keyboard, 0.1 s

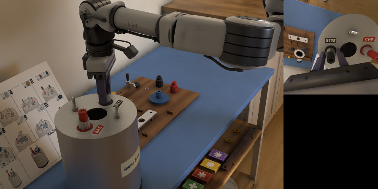R -121 492 845, -1 100 0, -15 0 -99, 36. Base. Camera 776, -2 51 86, 100 5 0

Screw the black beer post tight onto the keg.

> r1 q11
